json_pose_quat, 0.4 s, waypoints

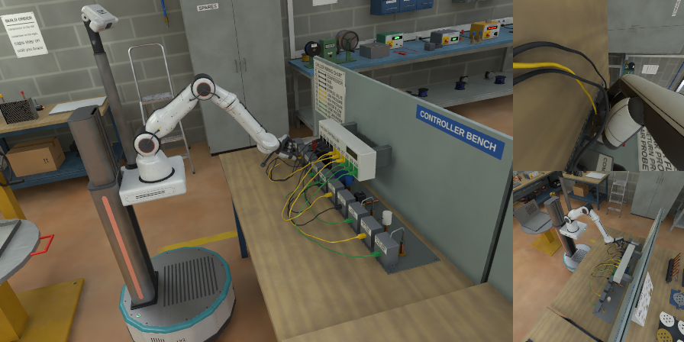R 796 115 34, 77 0 -64, 0 100 0, 0, tips 25 52 154, 26 78 157, 9 64 89, -15 61 80, -31 59 72. Base. Camera 284 -1568 912, 14 87 -47, 97 -22 -11
{"arm": {"position": [0.796, 0.115, 0.034], "rotation": [0.426, -0.001, 0.905, 0.000], "gripper": 0.000, "thumb": [0.025, 0.052, 0.154], "index": [0.026, 0.078, 0.157], "middle": [0.009, 0.064, 0.089], "ring": [-0.015, 0.061, 0.080], "little": [-0.031, 0.059, 0.072]}, "base": [0.000, 0.000, 0.000]}

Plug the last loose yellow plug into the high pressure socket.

{"arm": {"position": [0.796, 0.116, 0.033], "rotation": [0.427, -0.001, 0.904, 0.001], "gripper": 0.003, "thumb": [0.024, 0.050, 0.155], "index": [0.025, 0.087, 0.157], "middle": [0.009, 0.062, 0.102], "ring": [-0.014, 0.058, 0.089], "little": [-0.030, 0.056, 0.081]}}
